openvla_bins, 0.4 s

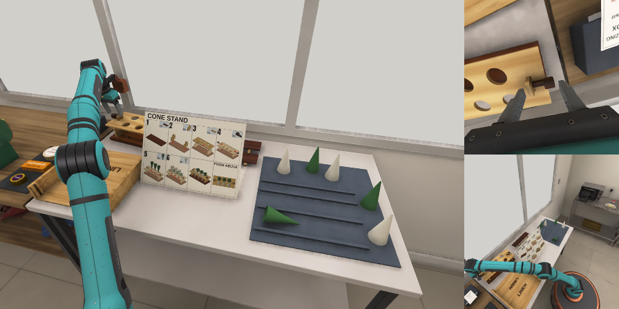R -584 -211 1208, 5 68 73, -94 -22 27, 64. Camera 700, 1 -79 -61

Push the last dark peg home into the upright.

128 133 132 127 129 127 90
